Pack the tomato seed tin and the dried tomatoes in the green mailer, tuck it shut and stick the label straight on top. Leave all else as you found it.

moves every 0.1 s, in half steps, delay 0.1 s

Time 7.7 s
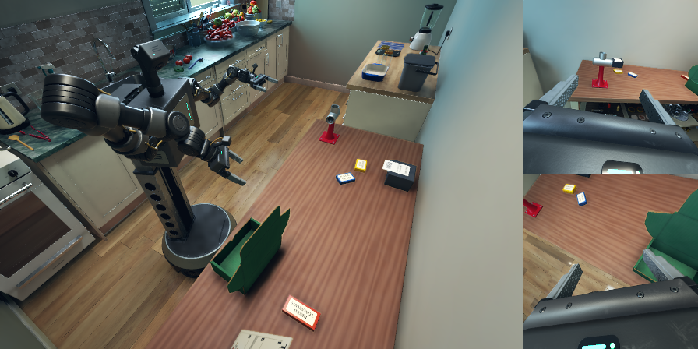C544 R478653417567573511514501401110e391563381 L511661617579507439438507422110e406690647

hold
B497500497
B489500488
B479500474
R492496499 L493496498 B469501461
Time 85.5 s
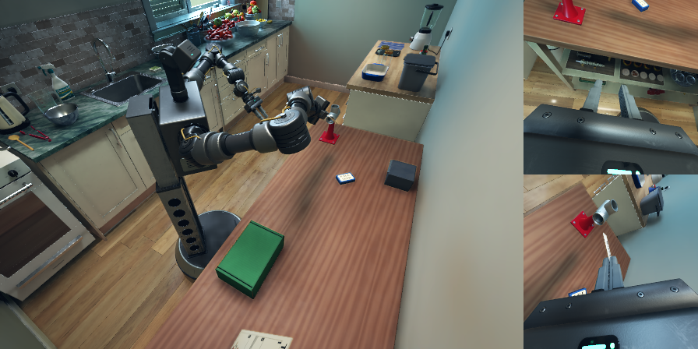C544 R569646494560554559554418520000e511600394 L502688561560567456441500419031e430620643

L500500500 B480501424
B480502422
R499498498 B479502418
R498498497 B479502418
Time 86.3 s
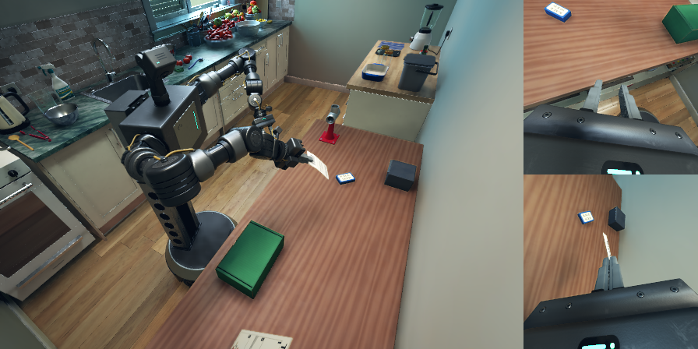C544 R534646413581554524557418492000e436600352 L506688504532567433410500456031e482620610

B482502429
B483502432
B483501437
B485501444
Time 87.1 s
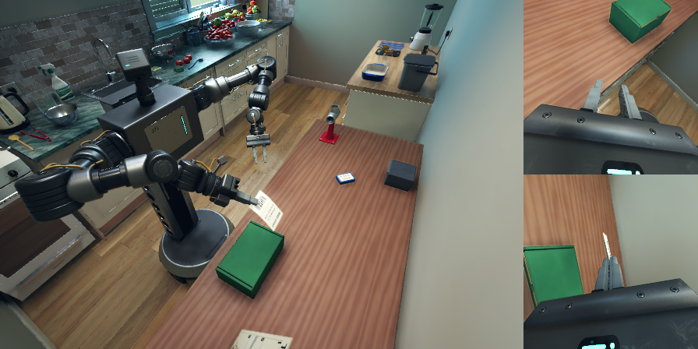C544 R488646371584554495551418473000e375600346 L492688465508567426401500489031e505620573

L502500503 B495501481
R502500503 B498501489
hold
hold
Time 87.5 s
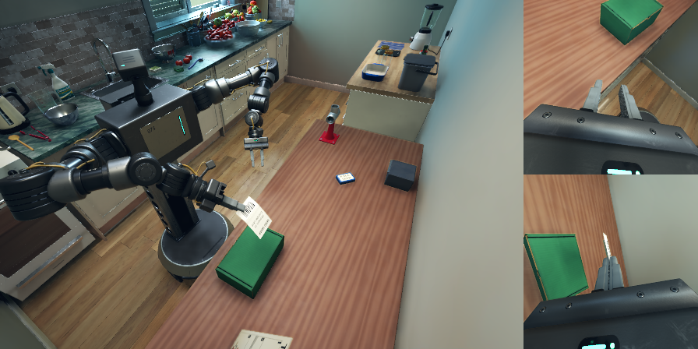C544 R483646368584554492550418472000e369600347 L490688462505567426400500493031e507621570

hold
R500500500
L498498501
hold
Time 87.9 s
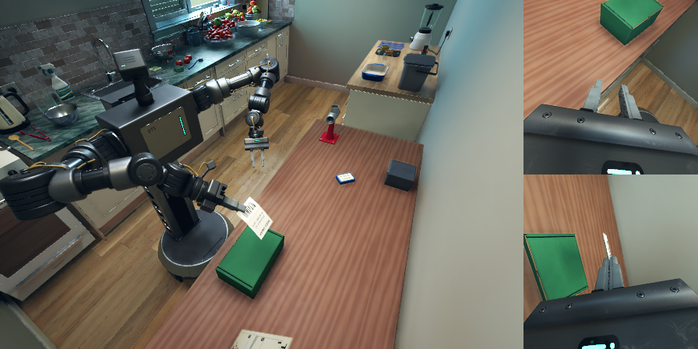C544 R483646368584554492550418472000e369600347 L490688462505567426400500493031e507621569

hold
hold
hold
hold
R497508500 L498500491 B500500500
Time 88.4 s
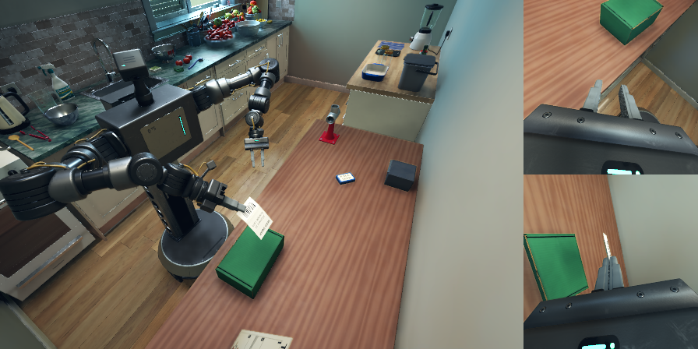C544 R483646368584554492550418472000e369600347 L490688462505567426400500493031e507621570

R499524498 L499500476500502500500
R496554495 L501498447502506499500
R493582490 L501498417504508499500
R490610487 L501498387506512498500
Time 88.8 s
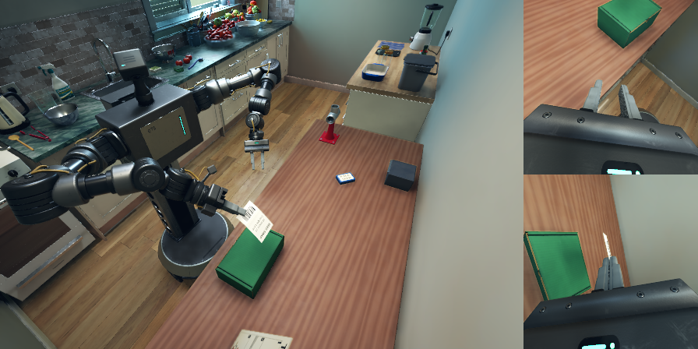C544 R482656367584554491550418472000e369606345 L491687453503568426400500496031e510618558

R490624487e506574478 L499498368506514498500e514472358
R491618492500502500500 L500496358505514496500e505474352
R494592495 L500496358505514496500e494482355
R496558498 L499496361503514498500e486492364
